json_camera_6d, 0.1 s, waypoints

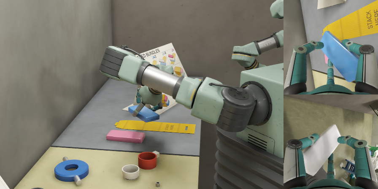R 580 -26 1735, 67 61 44, 61 -11 -78, 62, tips 0 -44 147, 25 14 144, -38 22 146. L 0 53 1586, -34 50 79, 93 27 23, 62, tips 0 43 147, 26 -15 144, -38 -23 147. Base. Camera 674, -1 -95 -32
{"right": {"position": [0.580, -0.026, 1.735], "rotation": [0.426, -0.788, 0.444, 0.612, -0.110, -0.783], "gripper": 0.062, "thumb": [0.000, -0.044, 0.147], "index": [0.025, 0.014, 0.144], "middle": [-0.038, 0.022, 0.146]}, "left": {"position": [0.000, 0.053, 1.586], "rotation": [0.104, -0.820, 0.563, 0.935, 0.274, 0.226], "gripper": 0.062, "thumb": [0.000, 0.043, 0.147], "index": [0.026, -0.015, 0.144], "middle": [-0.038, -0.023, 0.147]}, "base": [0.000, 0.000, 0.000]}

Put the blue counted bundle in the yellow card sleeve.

{"right": {"position": [0.580, -0.026, 1.735], "rotation": [0.428, -0.788, 0.443, 0.611, -0.109, -0.784], "gripper": 0.046, "thumb": [0.000, -0.033, 0.145], "index": [0.026, 0.015, 0.144], "middle": [-0.028, 0.010, 0.144]}, "left": {"position": [0.060, 0.049, 1.627], "rotation": [0.385, -0.795, 0.470, 0.917, 0.386, -0.098], "gripper": 0.046, "thumb": [0.000, 0.032, 0.145], "index": [0.025, -0.015, 0.144], "middle": [-0.026, -0.010, 0.144]}, "base": [0.000, 0.000, 0.000]}
